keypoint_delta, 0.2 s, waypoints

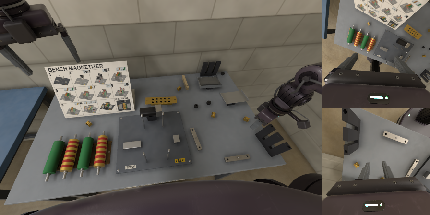R 434 531 288, -1 100 0, -86 0 -51, 36. L -295 218 307, 0 100 0, 89 0 46, 110. Base. Camera 1511, 0 81 59, 100 0 0

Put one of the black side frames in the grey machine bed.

R559490480506500493498500507 L499500500501501499500501502 B500500500
